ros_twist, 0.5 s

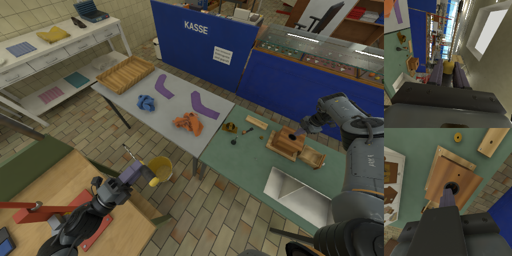R 302 -796 172, 2 8 -100, 91 -42 -1, 0. L 408 84 430, 42 -90 9, -3 8 100, 27. Base. Camera 222 -29 875, 48 -22 -85, -42 -91 0

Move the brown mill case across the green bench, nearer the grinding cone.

right_twist: {linear: {x: 0.003, y: -0.011, z: 0.003}, angular: {x: -0.12, y: 0.03, z: 0.13}}
right_gripper: {position: 0.000}
left_twist: {linear: {x: 0.000, y: 0.000, z: 0.000}, angular: {x: 0.00, y: 0.00, z: 0.00}}
left_gripper: {position: 0.000}
cmd_vel: {linear: {x: 0.000, y: 0.000}, angular: {z: 0.000}}
